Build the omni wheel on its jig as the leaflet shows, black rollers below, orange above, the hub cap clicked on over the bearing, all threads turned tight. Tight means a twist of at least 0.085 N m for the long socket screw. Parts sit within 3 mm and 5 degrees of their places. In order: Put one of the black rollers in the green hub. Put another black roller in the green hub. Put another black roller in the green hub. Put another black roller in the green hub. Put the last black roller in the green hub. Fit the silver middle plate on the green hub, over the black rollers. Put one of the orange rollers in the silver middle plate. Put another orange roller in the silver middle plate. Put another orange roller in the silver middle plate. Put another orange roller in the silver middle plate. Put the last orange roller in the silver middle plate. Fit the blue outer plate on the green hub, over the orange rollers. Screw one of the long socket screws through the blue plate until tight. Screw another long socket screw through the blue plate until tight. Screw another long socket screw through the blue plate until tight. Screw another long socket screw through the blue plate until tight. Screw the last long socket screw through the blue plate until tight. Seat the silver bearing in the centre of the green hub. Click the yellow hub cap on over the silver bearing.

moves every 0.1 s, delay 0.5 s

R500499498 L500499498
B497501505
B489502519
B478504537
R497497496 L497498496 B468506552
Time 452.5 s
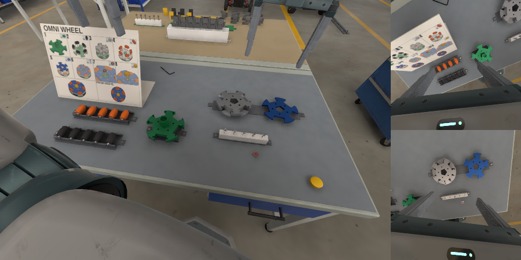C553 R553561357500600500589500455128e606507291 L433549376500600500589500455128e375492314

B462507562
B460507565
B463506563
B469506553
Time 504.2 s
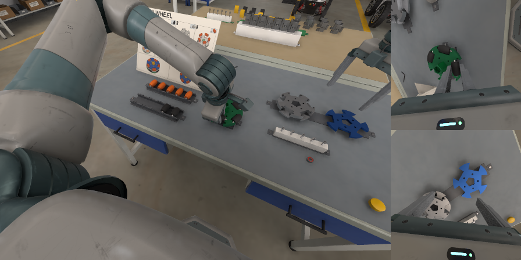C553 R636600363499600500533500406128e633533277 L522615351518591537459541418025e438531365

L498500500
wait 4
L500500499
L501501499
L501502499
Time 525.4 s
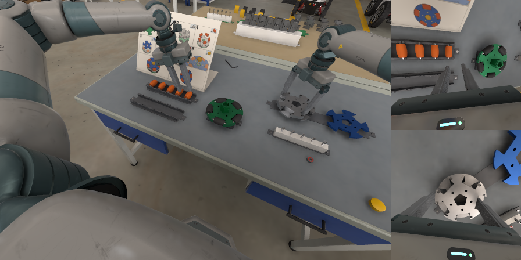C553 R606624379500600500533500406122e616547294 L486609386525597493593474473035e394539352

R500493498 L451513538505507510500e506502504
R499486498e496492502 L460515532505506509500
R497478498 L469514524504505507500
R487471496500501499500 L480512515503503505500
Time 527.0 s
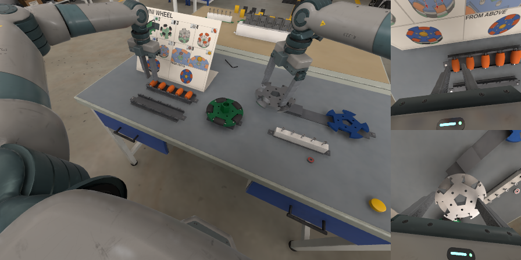C553 R573606374500600500524500403122e611534296 L446619417500600500590500456035e392541351

R480498496
R491498497500501501500
hold
hold
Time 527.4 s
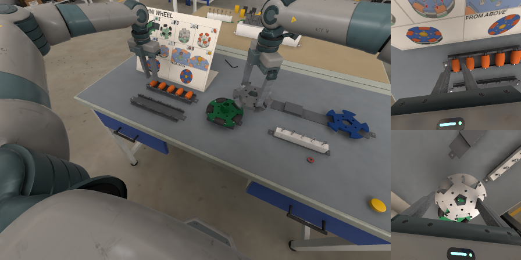C553 R551604371500600500518500402122e601530301 L447619417500600500590500456035e392541351

hold
hold
hold
hold
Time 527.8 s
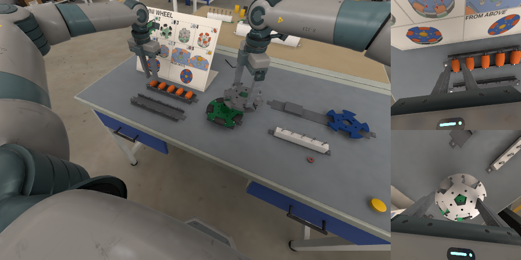C553 R544604370500600500517500401122e597530303 L447619417500600500590500456035e392541351

hold
hold
R501497498 L500498498
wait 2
R497497497
R492498496 L501498498
R483499495
R476500494
R471501493
R471501493
R477501494
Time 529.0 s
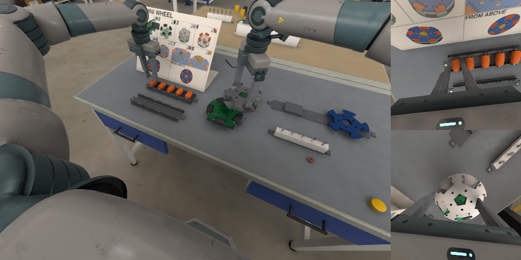C553 R544604370500600500516500401122e597530303 L447619417500600500590500456035e392541351

R483501496
R489501497
R494500497
R497499498
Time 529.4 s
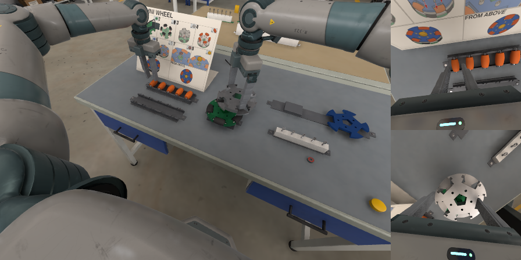C553 R537605369500600500516500401122e593530304 L447619417500600500590500456035e392541351

hold
R500497498
hold
hold
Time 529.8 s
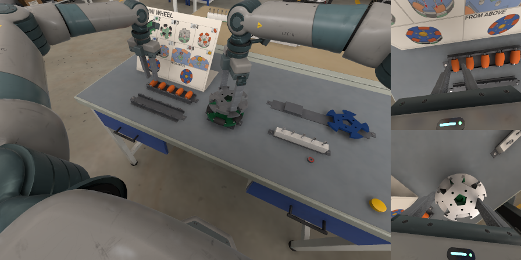C553 R530607368500600500516500401122e589530306 L447619417500600500590500456035e392541351

R500497498500500499500
R500497499
R500499499497500499500
R500500500494500499500
R500501499494500499500
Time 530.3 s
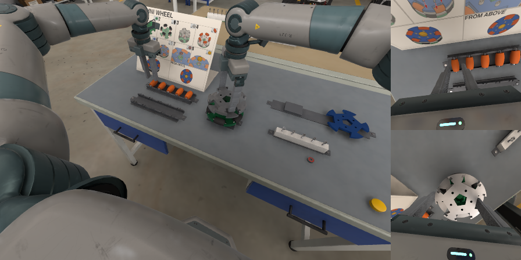C553 R529607367500600500516500401122e589531306 L447619417500600500590500456035e392541351

R500501499
hold
R501499498
hold
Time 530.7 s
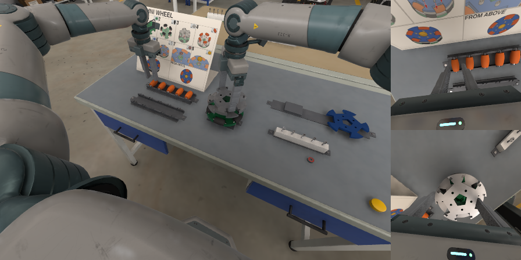C553 R529607368501600498516498401122e588531306 L447619417500600500590500456035e392541351

R500499498
R500499498
R500498497
R501498497501500500500
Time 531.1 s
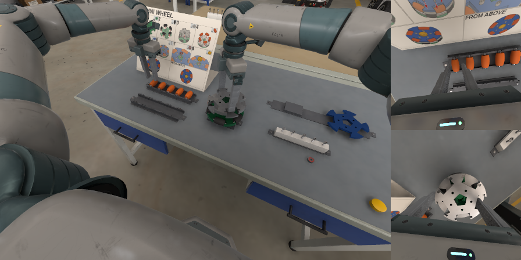C553 R529608368501600494516494402122e585532308 L447619417500600500590500456035e392541351

R501498497502500501500
R501498497504500501500
R500498498504500501500
hold
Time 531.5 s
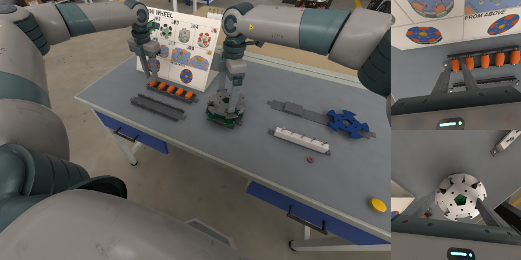C553 R529609368501600494516494402122e585533308 L447619417500600500590500456035e392541351

R500497498501500500500
hold
hold
hold
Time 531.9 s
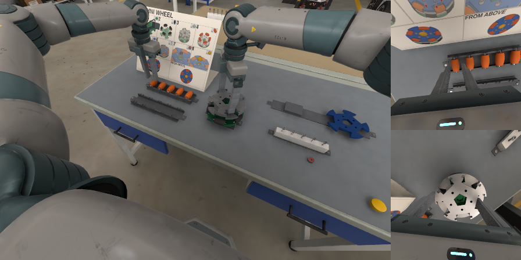C553 R529609367500600498516498401122e587532307 L447619417500600500590500456035e392541351

R501499498
R501502498
R501507498
R500511499
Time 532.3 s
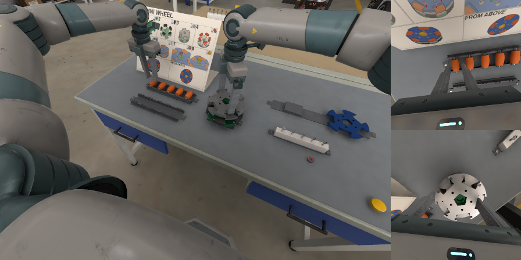C553 R529609367500600500516500401122e588532307 L447619417500600500590500456035e392541351

R500512499500500500500
R500510499
R501506498
R501503498
hold
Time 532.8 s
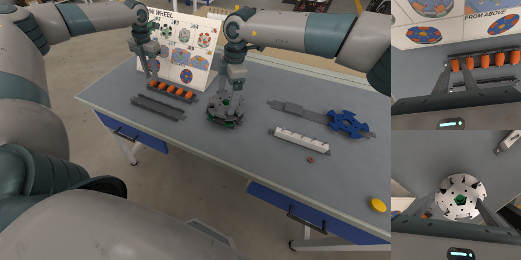C553 R529612368500600500516500401122e588533307 L447619417500600500590500456035e392541351

hold
hold
R500499498500500500510 L499501499
L499503500
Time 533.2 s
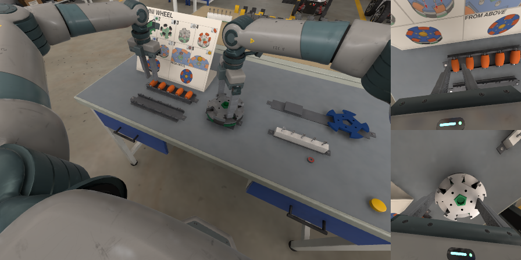C553 R529616368500600500516500401122e588536307 L447619417500600500590500456035e392541351

L499505500
L500507500
R501497499 L500510499
R501493499 L500513499
R502486499 L500512498
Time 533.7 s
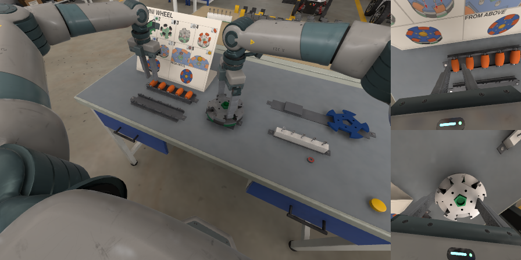C553 R529616368500600500516500401126e588536307 L447619417500600500590500456035e392541351

R505481498501499500500 L501509499
R515477497501497500500 L501504498
R529476495500496500500 L501501498500500500465
R548478494500494500500
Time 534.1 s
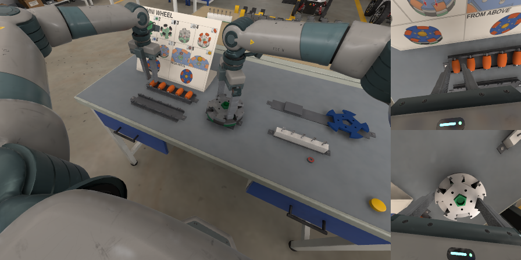C553 R529616368500600500516500401128e588536307 L446621417500600500590500456035e392542352

R563484492500493500500
R573490491500493500500e548496476
R578495490499493500500e548498473
R579498490499493500500 L500498499
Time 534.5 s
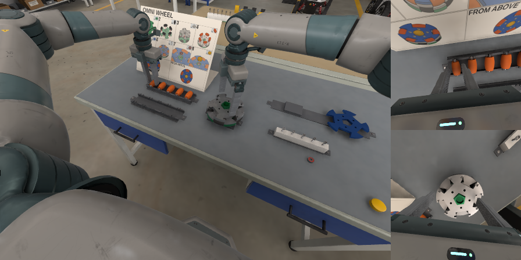C553 R531611367500600500517500402128e590533306 L447625417500600500590500456035e393544352

R579501490500492500500
R579503490500492500500
R580505490500492499500
R580506491500493499500 L500496499
